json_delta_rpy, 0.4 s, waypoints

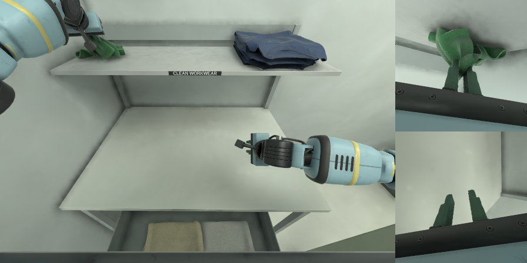R 531 -218 960, 71 1 -70, 70 -1 71, 28. L 790 401 1302, 80 24 -55, -29 96 -1, 10. Base. Head 0 43. Camera 136 0 1416, 73 0 -68, 0 -100 0

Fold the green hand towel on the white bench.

{"right": {"position": {"x": -0.2, "y": 0.0, "z": -0.2}}, "left": {"position": {"x": -12.2, "y": -26.6, "z": 47.3}, "rotation": {"roll": 0.4, "pitch": -0.5, "yaw": -1.9}, "grip": 0.05}}
